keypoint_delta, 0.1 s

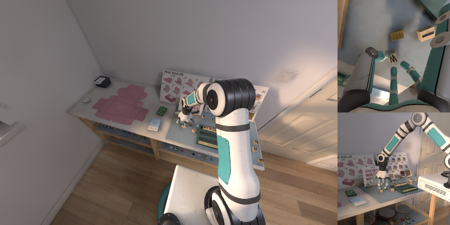R 126 777 503, 0 100 0, -61 0 -79, 36, tips 0 -26 147, 113 -36 129, 15 21 147, -15 21 147, -113 -36 129. Base. Camera 827, 0 78 62, 100 0 0

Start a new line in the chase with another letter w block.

R500511501494501491508501508t500506500i500500501m496495500r503495500l500500500 B500500500
